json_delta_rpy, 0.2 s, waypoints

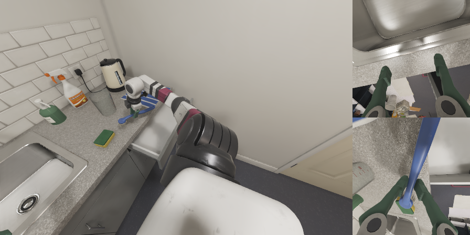R 509 -426 995, 29 2 -96, -86 45 -25, 16. L 561 212 979, 0 0 -100, 0 -100 0, 100. Camera 81 -74 1493, 27 -63 -73, -92 -40 0

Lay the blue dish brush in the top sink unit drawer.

{"right": {"position": {"x": -1.5, "y": -0.8, "z": 1.4}, "rotation": {"roll": 0.1, "pitch": 0.2, "yaw": 0.0}, "grip": 0.00}, "left": {"position": {"x": 0.8, "y": 0.2, "z": -0.7}}}
